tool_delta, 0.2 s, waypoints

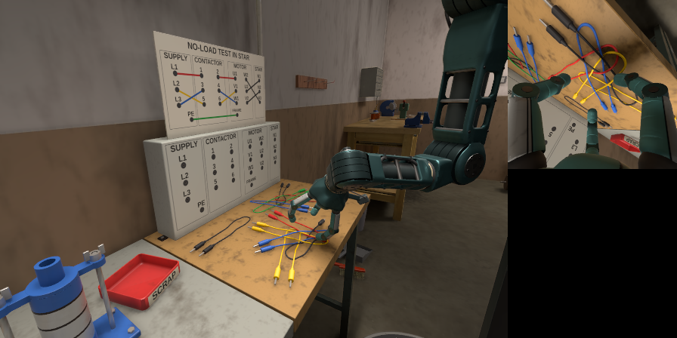R 141 320 588, -33 87 37, -50 18 -85, 76, tips 0 -47 152, 40 23 153, -40 23 152. Base. Camera 381, -1 27 96, 100 4 0

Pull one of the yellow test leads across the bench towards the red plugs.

R513504494511507468501t500499500i500500500m500500500
